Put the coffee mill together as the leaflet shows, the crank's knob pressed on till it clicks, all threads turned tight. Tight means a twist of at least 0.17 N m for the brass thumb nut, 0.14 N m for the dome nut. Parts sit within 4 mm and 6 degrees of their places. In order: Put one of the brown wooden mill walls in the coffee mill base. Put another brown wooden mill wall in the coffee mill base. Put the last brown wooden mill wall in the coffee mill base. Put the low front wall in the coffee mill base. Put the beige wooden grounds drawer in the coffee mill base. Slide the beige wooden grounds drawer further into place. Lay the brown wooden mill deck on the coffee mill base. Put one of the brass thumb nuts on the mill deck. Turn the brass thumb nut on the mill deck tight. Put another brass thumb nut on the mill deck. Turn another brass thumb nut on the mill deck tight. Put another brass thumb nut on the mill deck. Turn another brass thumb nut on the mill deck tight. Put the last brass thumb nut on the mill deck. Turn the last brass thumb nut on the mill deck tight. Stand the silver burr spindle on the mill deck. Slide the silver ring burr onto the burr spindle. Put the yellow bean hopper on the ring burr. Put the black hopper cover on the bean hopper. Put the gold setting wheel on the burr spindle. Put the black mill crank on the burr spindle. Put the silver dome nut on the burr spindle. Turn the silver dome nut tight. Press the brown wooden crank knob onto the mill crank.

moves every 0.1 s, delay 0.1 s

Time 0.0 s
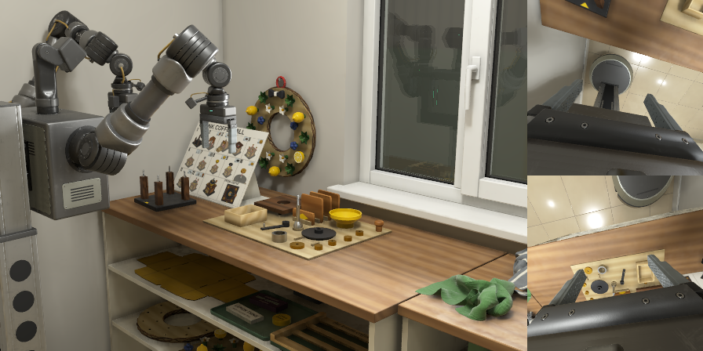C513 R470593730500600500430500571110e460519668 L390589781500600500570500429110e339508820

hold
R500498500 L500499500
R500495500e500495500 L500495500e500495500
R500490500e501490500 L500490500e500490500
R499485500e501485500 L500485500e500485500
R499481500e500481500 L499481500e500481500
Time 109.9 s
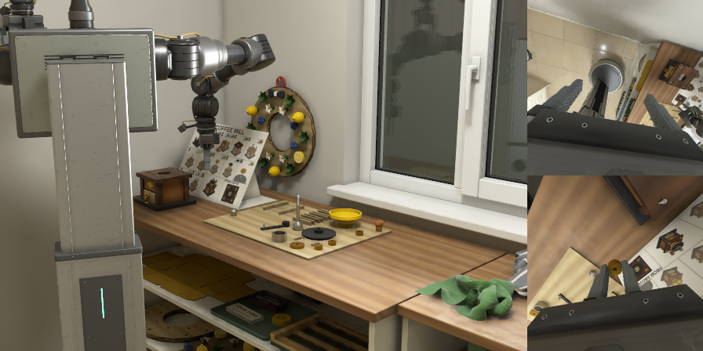C513 R445628831501600499478501597024e487527808 L320529770500600500571500570110e275454724

R438498531501477501500
R437499530501478500500e434498523
R437499528501478500500e432498517
R442499525500479500500
R446499522500481500500
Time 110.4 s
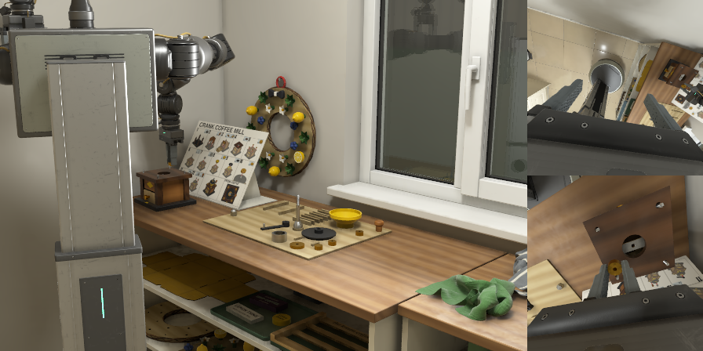C513 R411628846500600500440500580024e451527818 L320529770500600500571500571110e275453725

R457499517501485500500
R466499513501489500500
R478500509500492500500
R486500506500495501500
R493500503501498501500
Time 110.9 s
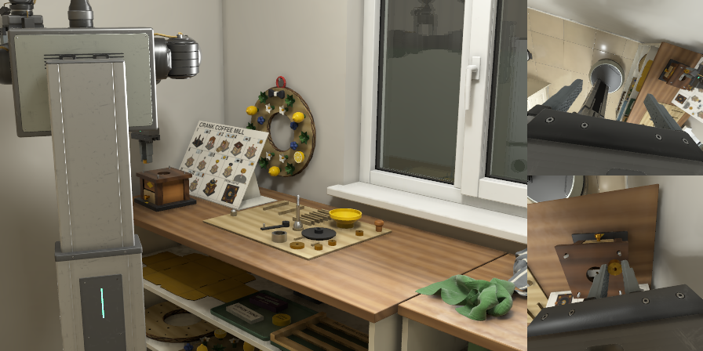C513 R392628853501600500423501564024e432529817 L320529770500600500571500570110e275453725

hold
hold
hold
hold
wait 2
R500503499
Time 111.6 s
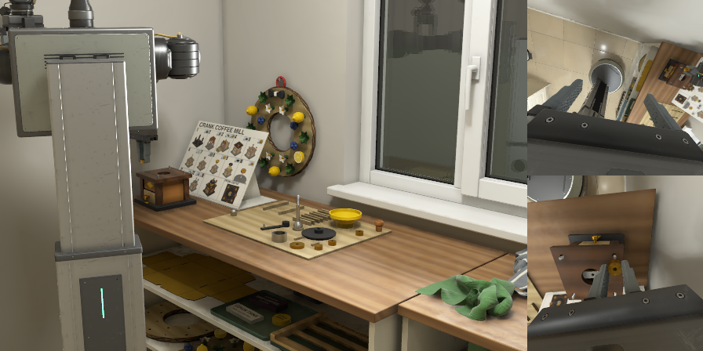C513 R390628853500600500422500563024e431529817 L320529770500600500571500570110e275453725

R499507498
R498511498
R498513498
R498513498
R499510499
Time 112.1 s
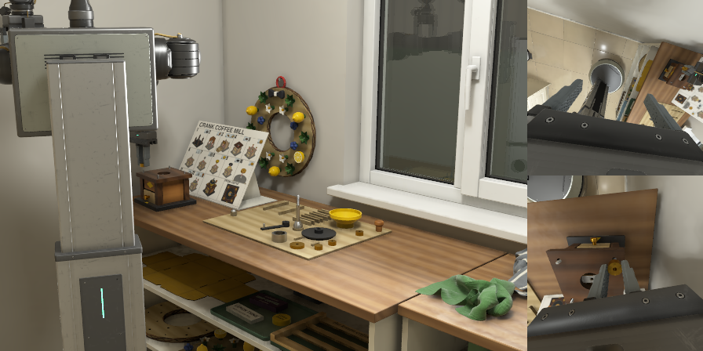C513 R390633852500600500422500563024e430533816 L320529770500600500571500571110e275453725

R501506500
R501504500
hold
hold
hold
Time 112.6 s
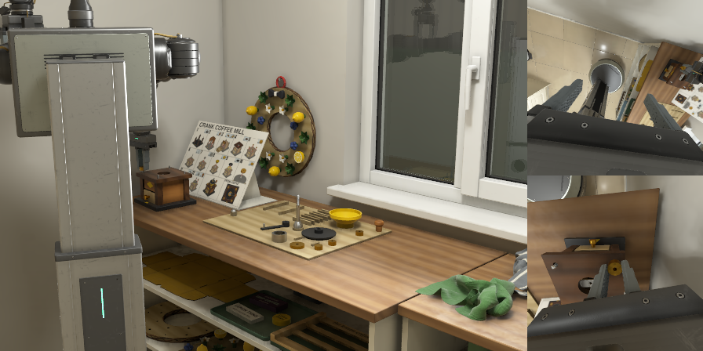C513 R389634852500600501422499563024e429533816 L320529770500600500571500570110e275453725

R501503500
R501502500
R501500500
R501499500
R501500500
R500502500
R500503499
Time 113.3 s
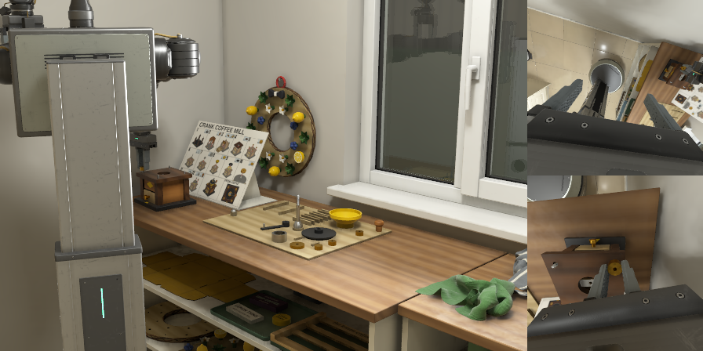C513 R390635852500600500422500563024e430533816 L320529770500600500571500570110e275453725

R500503499
hold
hold
hold
R500503500
R500505499500504500500
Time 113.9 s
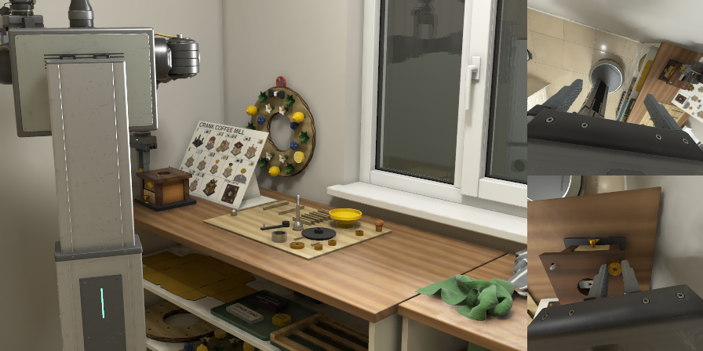C513 R390636852500600500422499563024e429534816 L320529770500600500571500570110e275453725

R500504499500524500500
R501503499500546500500
R501503499499557500500
R501503499499561500500
R501503498500561500500
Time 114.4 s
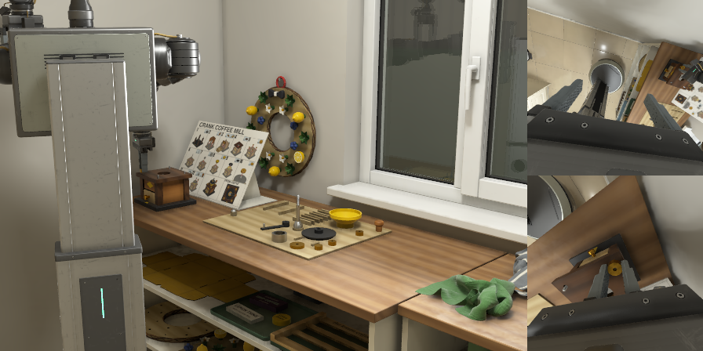C513 R390636852500600500467500594023e430538816 L320529770500600500571500570110e275453725

R501503498500560500500
R501503498500560500500
R501503498500561500500e502509499
R501503498500561500500e502505499
R501503497500560500500
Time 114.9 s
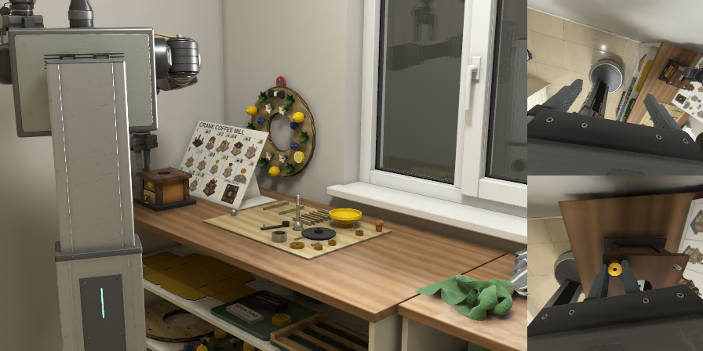C513 R390636852500600501577499564023e432544815 L320529770500600500571500570110e275454724

R501502497499560500500e501506499
R500502497499561500500
R500502498499561500500
R500502499500559500500e500507498
R500502499500559500500e499501500
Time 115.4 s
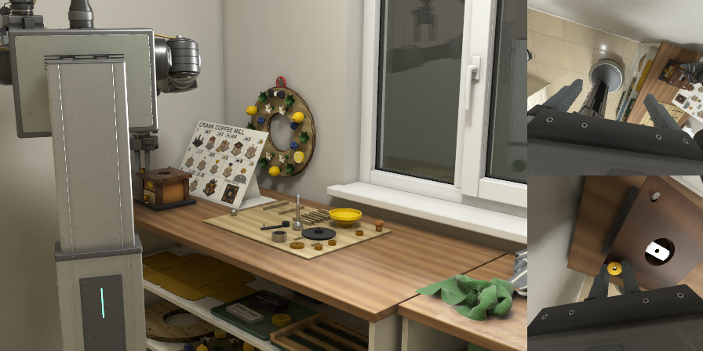C513 R389636852500600500592500461022e432548815 L320529770500600500571500570110e275454724

R501502499500561500500
R501502499499561500500e500504498
R501502499499560500500e499499499
R501502498500561500500
R501502498500559500500e500502500
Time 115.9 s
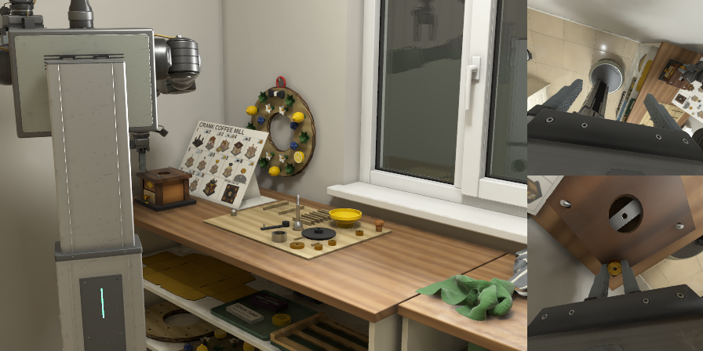C513 R389637852500600500508500400022e431548814 L320529770500600500571500571110e275454724

R501502498499560500500
R501502498499561501500e500502500
R501502498500560501500e502500501
R501502498499559500500
R501502498499560500500e500502499
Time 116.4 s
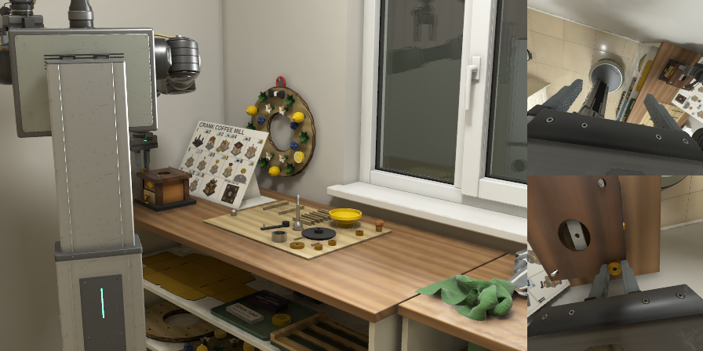C513 R389637853500600501421500439022e431548814 L320529770500600500571500570110e275454725

R501502498499556500511
R500502498499536500500
hold
hold
R500499499500497500500
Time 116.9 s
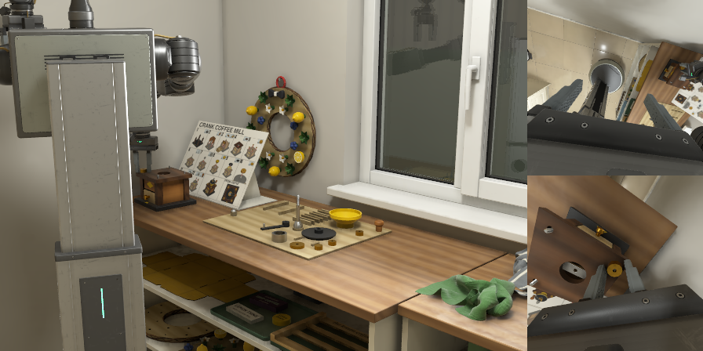C513 R389637852500600500400500509033e431550814 L320529770500600500571500570110e275454724

R500499499500477500500
R501500500500455500500
R501500500500444500500
R500499500500442500500e501486502
R500499499500441500500e499481504
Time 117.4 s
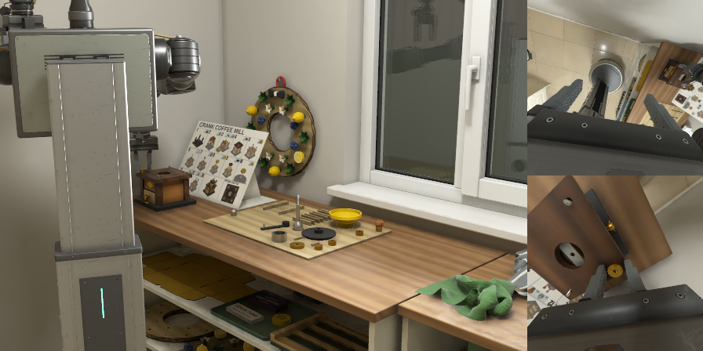C513 R389637852500600500415500447033e431546815 L320529770500600500571500570110e275454724

R500500499500442500500
R500500499500442500500
R500500499500442500500
R500499500500442500500
R500500500500442500500
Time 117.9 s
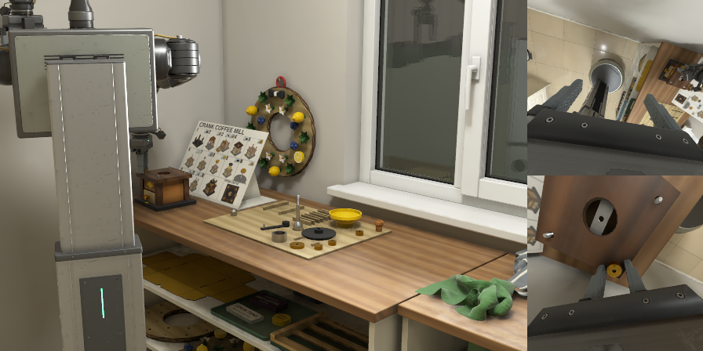C513 R389637852500600500507500400033e430539816 L320529770500600500571500570110e275454724

R500500500500442500500
R501500500500442500500
R501499500500443500500
R500499500500442500500e499497500
R499500500500442500500e499502500
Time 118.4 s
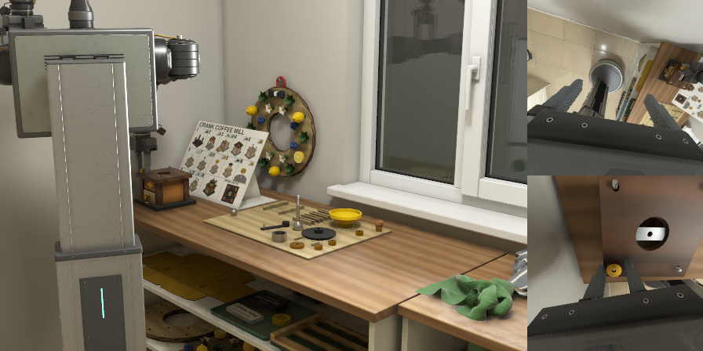C513 R390637852500600500591500458033e428534816 L320529770500600500571500570110e275454724

R500501500500443500500e500502500
R500500500500443500500e500501500
R501500500500442500500e501500500
R500500499500442500500e500499500
R500499499500442500500e501500500
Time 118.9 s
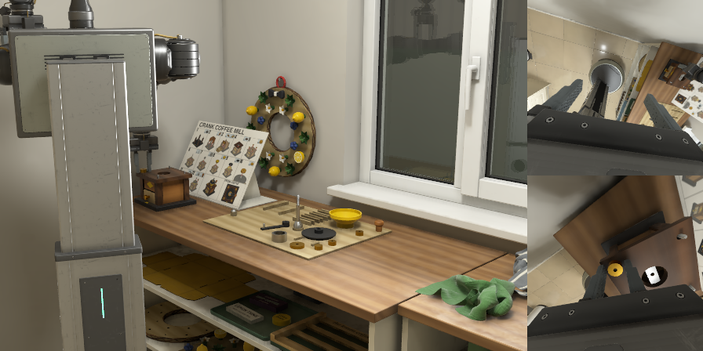C513 R390637852500600500581500559033e428535816 L320529770500600500571500570110e275454724

R500499500500442500500e501501500
R501500500500446500493e501500500
R500500500500465500500
hold
R500500500500498500493
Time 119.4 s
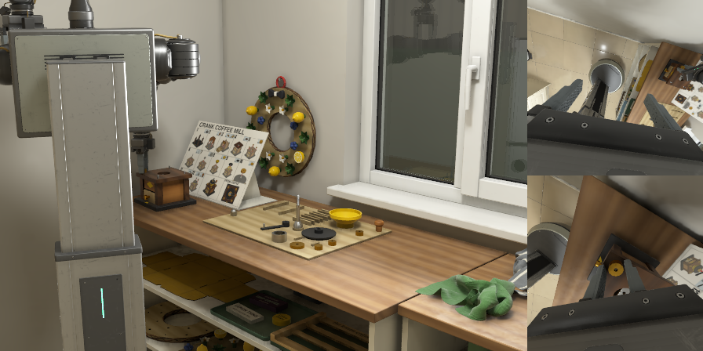C513 R390637852500600500509500600026e428534816 L320529770500600500571500571110e275454724

hold
R499500498500501500493
hold
R499500499500500500493
hold
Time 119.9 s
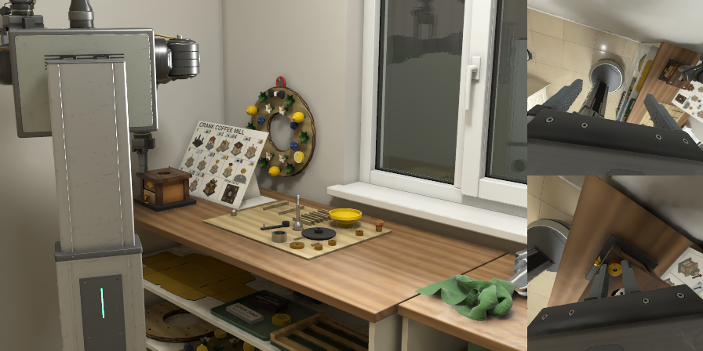C513 R390637852500600500509500600022e428534816 L320529771500600500571500570110e275454724

hold
R499500499500524500500
R499500499500548500500
R499500499500558500500
R499500499500558500500
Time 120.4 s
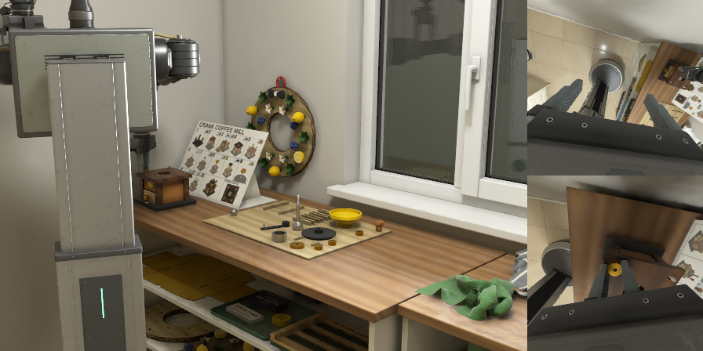C513 R390637852500600500559500580022e430538816 L320529770500600500571500570110e275454724

R499500499500559500500
R500500499500559500500
R500500499500558500500
R500500500500559500500
R500500500500558500500e501506498
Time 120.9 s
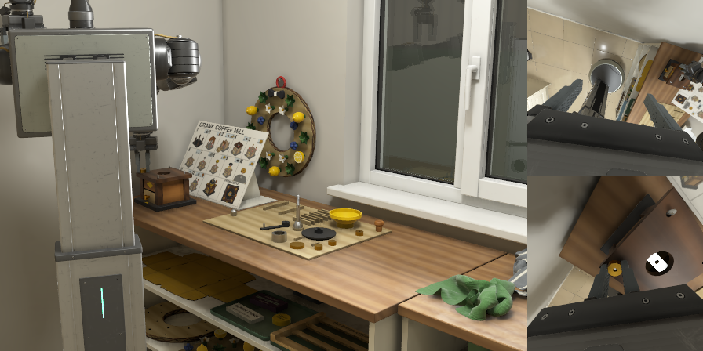C513 R389637852500600500599500485022e431545815 L320529770500600500571500571110e275454724

R500500500500558500500e501500499
R501500500500558500500
R501500499501557500500
R501500499501558500500
R501500499500558500500e500505499
